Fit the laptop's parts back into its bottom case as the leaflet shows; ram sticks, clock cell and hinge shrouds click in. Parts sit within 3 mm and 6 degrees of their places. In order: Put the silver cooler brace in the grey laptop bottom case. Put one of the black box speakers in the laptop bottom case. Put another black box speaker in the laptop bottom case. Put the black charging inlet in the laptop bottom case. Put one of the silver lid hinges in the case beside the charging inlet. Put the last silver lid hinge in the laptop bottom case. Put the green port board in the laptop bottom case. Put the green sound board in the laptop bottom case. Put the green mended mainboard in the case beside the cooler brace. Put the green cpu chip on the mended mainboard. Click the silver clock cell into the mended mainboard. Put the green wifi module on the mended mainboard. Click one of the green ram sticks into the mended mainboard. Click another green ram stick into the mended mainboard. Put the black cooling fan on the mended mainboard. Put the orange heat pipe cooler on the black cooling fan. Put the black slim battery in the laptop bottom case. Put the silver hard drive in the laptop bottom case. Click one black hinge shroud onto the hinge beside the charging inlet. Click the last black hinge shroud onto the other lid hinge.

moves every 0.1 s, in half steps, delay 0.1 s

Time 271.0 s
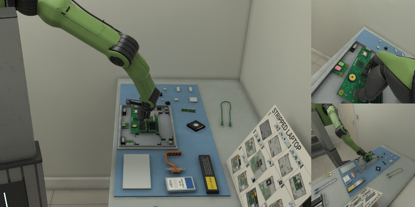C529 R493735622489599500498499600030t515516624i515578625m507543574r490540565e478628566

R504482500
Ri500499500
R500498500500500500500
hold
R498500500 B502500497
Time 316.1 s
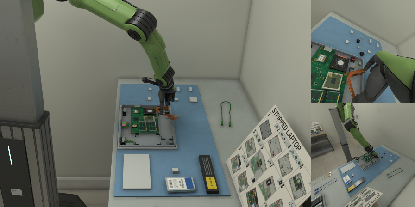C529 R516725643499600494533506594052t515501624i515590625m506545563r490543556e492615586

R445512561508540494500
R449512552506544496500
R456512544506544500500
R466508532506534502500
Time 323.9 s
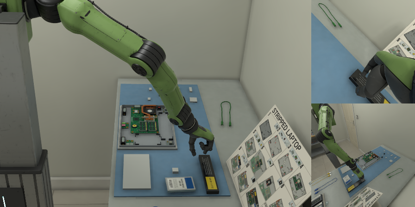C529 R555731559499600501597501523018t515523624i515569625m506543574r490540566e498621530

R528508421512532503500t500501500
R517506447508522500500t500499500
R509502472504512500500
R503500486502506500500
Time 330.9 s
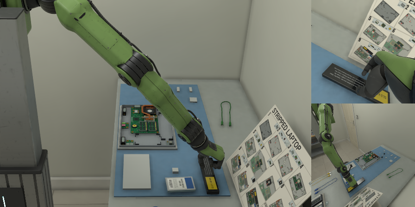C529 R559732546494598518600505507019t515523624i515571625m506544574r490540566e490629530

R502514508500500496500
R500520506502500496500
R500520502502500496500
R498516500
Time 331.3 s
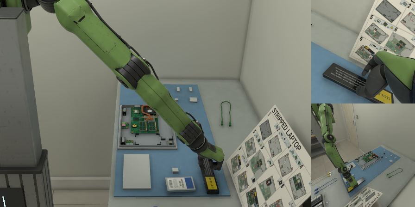C529 R559735547497598519600502507019t515523624i515571625m506544574r490540566e487635535

R498510502
hold
hold
R500504500500500500500
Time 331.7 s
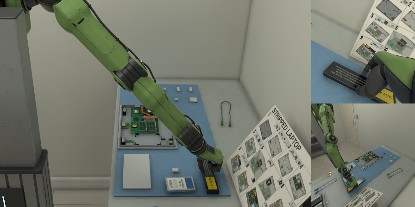C529 R559736547497598519600501507019t515524624i515571625m506544574r490540566e486636537

Rt500504499i500495499m500500499r500500499
Rt500506499i500493499m500500497r500500497
R498504502
Rt500507499i501495499m500500497r500500497
Rt500508499i501494499m500500497r500500497
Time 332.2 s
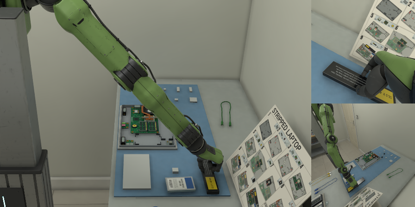C529 R559736547498598519600501507016t515525624i515568625m506544571r490540564e486636537

Rt501509499i501494499m500500497
Rt501510498i501493498r500501498
Rt501511497i501491498m500500498r500501498
hold
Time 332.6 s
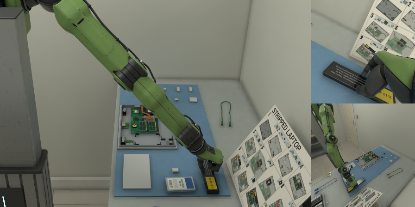C529 R559736547498598519600501507015t516526624i516568625m506544567r490541560e486636537

Rt500513497i501489498m500501498r500501498
Rt501514496i502488497
Rt501516496i502487496
R500502502
R500498502t501518495i502485496m500500498r500500499
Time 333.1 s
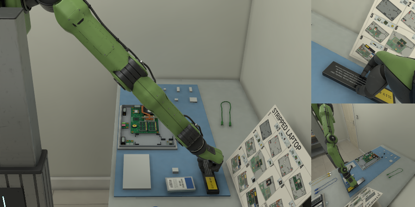C529 R559736547498598519600501506016t516525624i516567625m506545566r490542558e486637537

R500492502500500502500t501519494i502484495r500501498
R500486502500500502500
R502478500498500502500
R500474500498500502500
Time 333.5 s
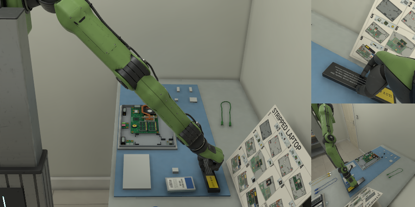C529 R559734547496598518600503506015t515526624i516568625m506545564r490543556e488632533

R500470500
R498472500498500504500
R498474500
R498478500498500502500
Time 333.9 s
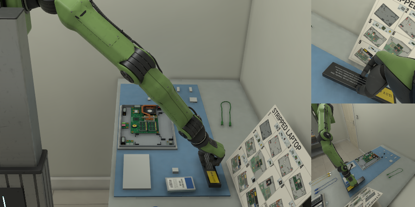C529 R559729547494598516600505506015t515526624i516568625m506545564r490543556e492624529

hold
R498492500
hold
hold
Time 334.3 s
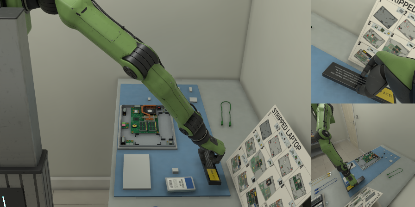C529 R559727547493599516600506506015t515526624i516568625m506545564r490543556e493621528

R496494506500488502500
R493490512500474506500
R489484517500462506500
R483480521498456508500
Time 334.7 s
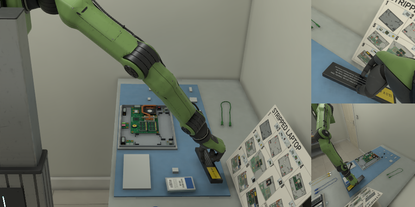C529 R558726549489598514598509518015t515526624i516568625m506545564r490543556e494621528

R481478523498452506500
R479478523500450506500
R477476523504450506500
R473474525506450506500
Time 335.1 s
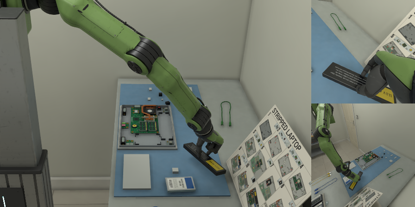C529 R553721554479597507582514555015t515527624i516568625m506545564r490543556e496617529

R469474525508450504500
R465472524510450504500
R463470526514452507500
R463470524516456509500
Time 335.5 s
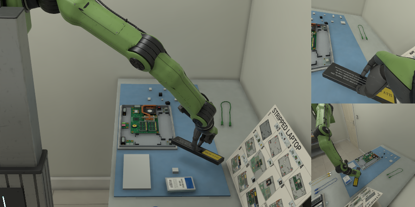C529 R546716558474596505560512579015t515527624i516568625m506545564r490543556e497615530

R467474520516466509500
R473478515512474507500
R484488509508486504500
R494494504
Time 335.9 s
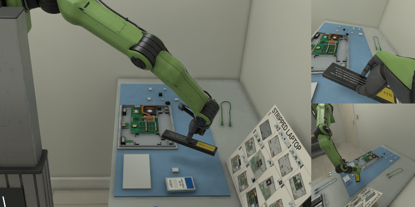C529 R540712562468594508540506592015t515527624i516568625m506545564r490543556e498615531

hold
hold
hold
R500508500e502510500
R500526500e502526500
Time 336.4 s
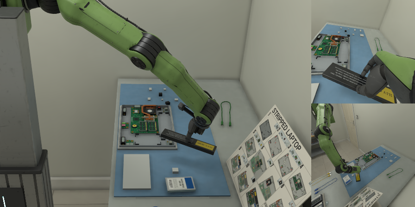C529 R539712562467594508539506592015t515527624i516568625m506545564r490543556e498615532

R500542500e500542500
R502548498e500548500
R502548500e500548500
R500540500e502544502
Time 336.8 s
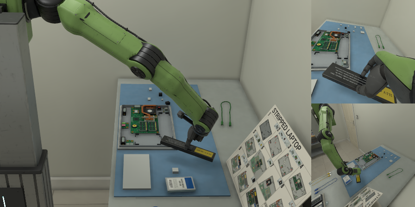C529 R540722562467594508540506592015t515527624i516568625m506545564r490543556e498625531

R500526500e502530502
hold
hold
hold
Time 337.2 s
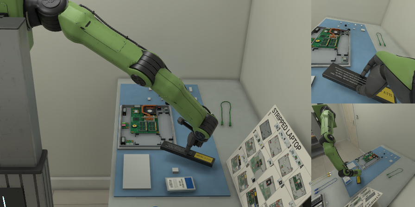C529 R540725562467594508539506592015t515527624i516568625m506545564r490543556e498629532

hold
hold
R498502502498492494500
R496504502498484490500
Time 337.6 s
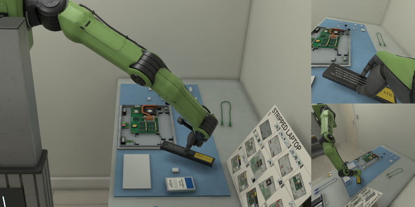C529 R540726562468595507538505593015t515527624i516568625m506545564r490543556e498628532

R494512502501488488500
R494522502501496488500
R496528500500506492500
R498528500502512494500
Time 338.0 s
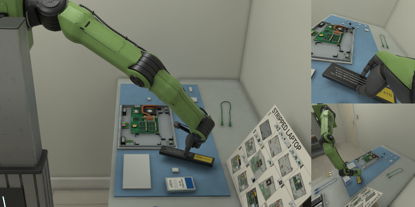C529 R539730563475597506534503594015t515527624i516568625m506545564r490543556e497631531

R498528500502514496500
R498524500502512498500
R500518498502510498500
R500512498500506498500
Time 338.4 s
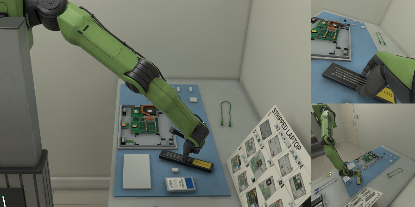C529 R538735563478597510542500591015t515526624i516568625m506545564r490543556e494635530

R500506500500504498500
hold
hold
R500498500500500500500
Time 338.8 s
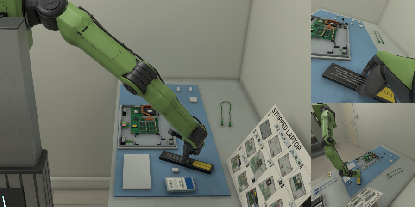C529 R539736562479597510544500590015t515527624i516568625m506545564r490543556e493636530

hold
hold
hold
R500500500t502518495i501482495m500500499
Rt502515496i501486496m500500501r500499501
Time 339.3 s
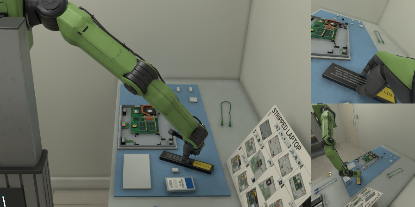C529 R539736562479597510544500590015t515526624i516568625m506545564r490543556e494636530

Rt501506499i500494499m500499505r500498505
R500496500500500502500t501498500i500501500m500501507r500499505
R500492500500500504500t500496501i499503501m500499509r500498507
R502486500500500504500t500496501i499503500r500499505
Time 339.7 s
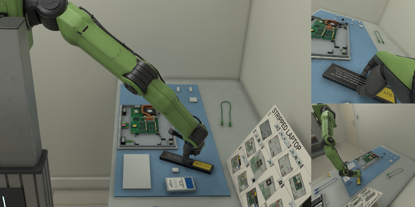C529 R539735562478597510544501590016t515526624i516569625m506544569r490541561e494636530

R504480498500500506500r500499504
R502484498
hold
Ri500499500
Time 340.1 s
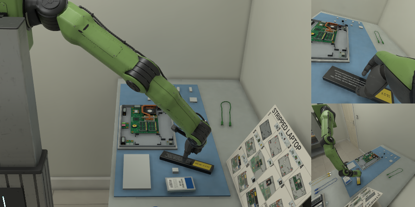C529 R539732562475596510544502590020t515522625i515571625m506543574r490540566e495634530

R500498500500500500500
hold
R508498504500510502500
R517498511502522506500
R531498520504536510500
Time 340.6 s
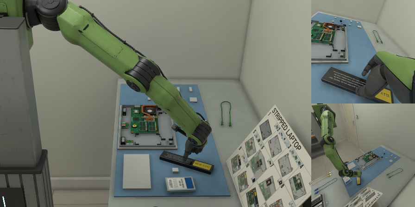C529 R540732563474596511548503588020t515522625i515571625m506543574r490540566e495634531

R541498524505548514500
R547496526507556516500
R549496526509560516500
R551496529511560517500
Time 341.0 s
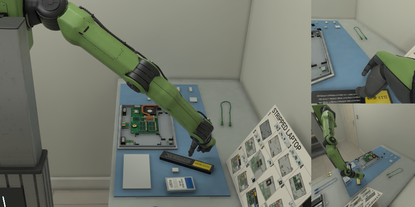C529 R550731569470591528578507562020t515522625i515571625m506543574r490540566e495637535

R551496531515560515500
R548498532517560515500
R548498532517560513500
R548496534519560511500
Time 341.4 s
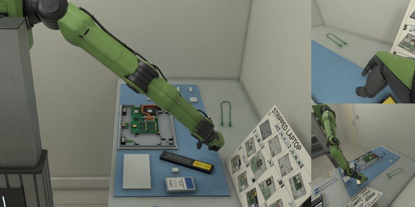C529 R561730577477583550596512524020t515522625i515571625m506543574r490540566e494640540

R548496538521560511500
R548498544522558509500
R548498550522558505500
R545500558520560503500
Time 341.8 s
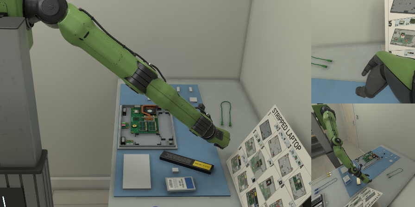C529 R571729587497573569597519484020t515522625i515571625m506543574r490540566e494644547

R539500564518562499500
R531500572514560497500
R520500573510560496500
R504502572506558498500
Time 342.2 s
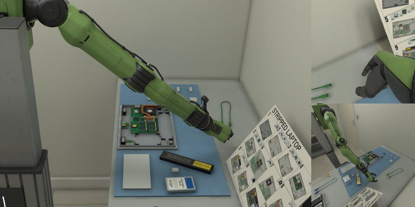C529 R579729599525565571584522450020t515522625i515571625m506543574r490540566e492647555

R491500570500554502500
R475502567496550506500
R461500564494550510500
R441500563489548515500
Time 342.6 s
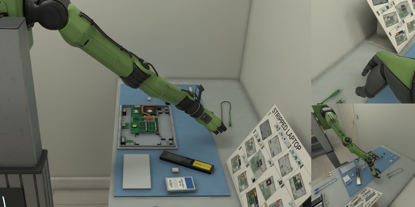C529 R576729613549566557558524422020t515522625i515571625m506543574r490540566e488651570

R425498562487544519500
R407498560483540523500
R395494557481534527500
R383492554479528529500
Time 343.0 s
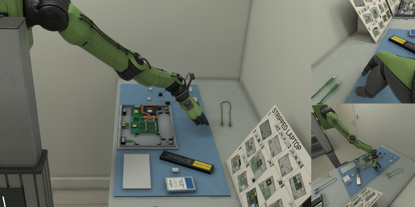C529 R560729625552579533528521406020t515522625i515571625m506543574r490540566e482651587

R377490552478524531500
R376488548478516531500
R374486544479512529500
R378486538479506527500
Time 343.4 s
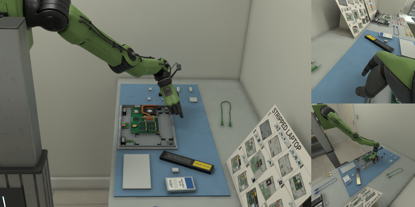C529 R530727636536593511508508401020t515522625i515571625m506543574r490540566e472651602

R388486533481502525500
R409490524485500519500
R433492517489500513500
R463494510494500508500
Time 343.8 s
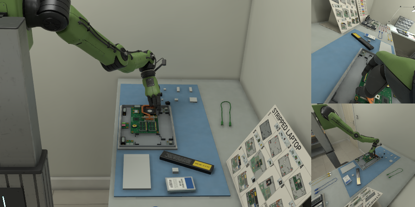C529 R511725641523597501507499400020t515522625i515571625m506543574r490540566e467653606

R486498503
hold
hold
hold
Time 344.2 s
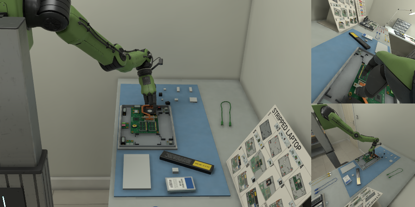C529 R508724642521598499507497400020t515522625i515571625m506543574r490540566e465653607

B499500494
B497500482
R502500498 B495500465
B493500451
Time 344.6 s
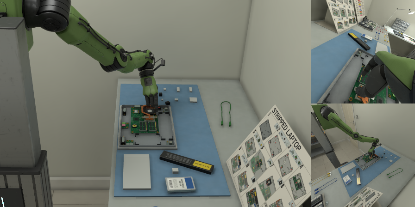C529 R512724635521598498502497400020t515522625i515571625m506543574r490540566e468653602

R504500496 B492500439
B491501431
B490501426
R500500500 B489501426
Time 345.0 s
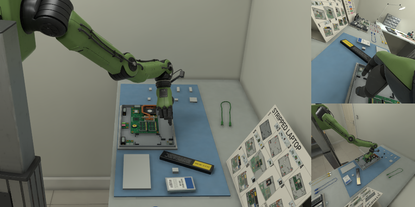C529 R527724608520598494485497401020t515522625i515571625m506543574r490540566e476653587

B490501430
B491501436
B492500445
B493500457
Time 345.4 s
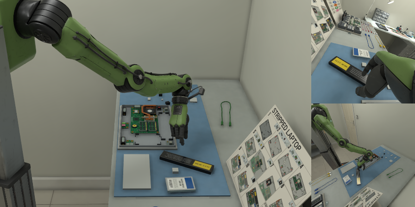C529 R538724570518598490464497407020t515522625i515571625m506543574r490540566e484653558

R498498504 B496500472
B498500487
R498500504
R498500504
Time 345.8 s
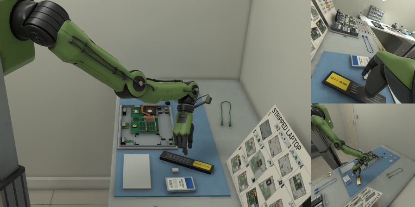C529 R539724561518598489459498409020t515522625i515571625m506543574r490540566e485653551

hold
hold
hold
hold
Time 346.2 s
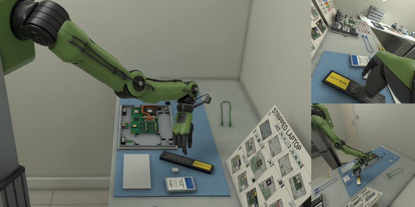C529 R539724562518598489459497409020t515522625i515571625m506543574r490540566e485653551

hold
R500504500
R500516500e500516500
R500530500e500534500
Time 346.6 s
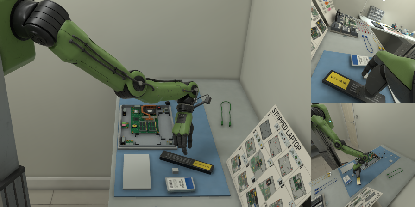C529 R539725562518598489459498409020t515522625i515571625m506543574r490540566e485653551

R500538502e500542500
R502532502e500534500
R500518500
hold
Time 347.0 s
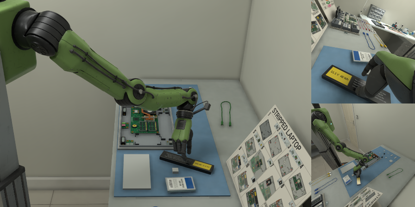C529 R539732562518598489459497409020t515522625i515571625m506543574r490540566e485660551

hold
hold
hold
R504512500502500500500
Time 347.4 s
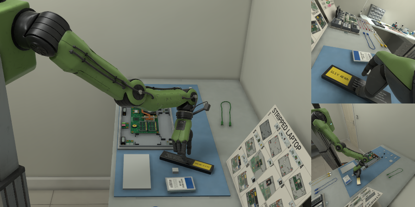C529 R539732562518598489459497409020t515522625i515571625m506543574r490540566e485661551

R506522498504500500500
R504524498504500500500
R502518498504500500500
R500510500
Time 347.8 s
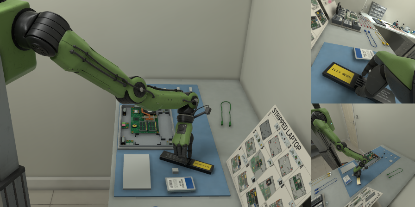C529 R540736561518598492459500409019t515522625i515571625m506543574r490540566e486659553

hold
hold
hold
Rt500505500i500496500
